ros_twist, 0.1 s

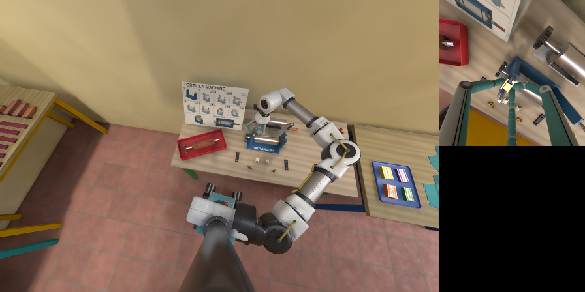R 563 -93 154, -7 0 -100, 20 -98 -1, 13, tips 0 -25 199, 3 4 199, -7 4 198. Base. Camera 83 9 1019, 34 11 -93, 28 -96 0

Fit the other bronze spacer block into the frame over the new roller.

twist: {linear: {x: 0.001, y: 0.002, z: -0.069}, angular: {x: 0.00, y: 0.00, z: 0.00}}
gripper: {position: 0.000}
thumb: {thumb_x: 0.000, thumb_y: 0.000, thumb_z: 0.000}
index: {index_x: 0.000, index_y: 0.000, index_z: 0.000}
middle: {middle_x: 0.000, middle_y: 0.000, middle_z: 0.000}
cmd_vel: {linear: {x: 0.000, y: 0.000}, angular: {z: 0.00}}
